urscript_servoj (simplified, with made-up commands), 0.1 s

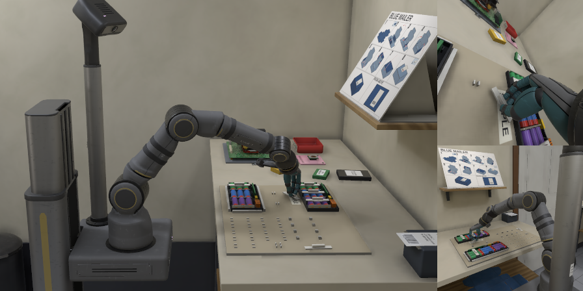R joints 5 29 17 86 33 40 -67, 570 159 27, 5 6 -100, 60 80 8, 7, tips 13 28 103, 20 50 104, 5 45 104. Torso joints 385. Base. Camera 264 -1561 668, 3 96 -27, 100 -3 1
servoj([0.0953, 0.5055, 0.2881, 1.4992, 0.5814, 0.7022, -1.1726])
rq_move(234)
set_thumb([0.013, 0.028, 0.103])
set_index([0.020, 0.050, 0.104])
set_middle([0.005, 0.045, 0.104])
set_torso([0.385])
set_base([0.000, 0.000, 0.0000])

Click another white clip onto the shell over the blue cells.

servoj([0.1076, 0.4692, 0.2956, 1.4806, 0.5764, 0.7692, -1.1781])
rq_move(255)
set_thumb([0.014, 0.034, 0.102])
set_index([0.019, 0.047, 0.104])
set_middle([0.005, 0.041, 0.103])
set_base([0.000, 0.000, -0.0004])
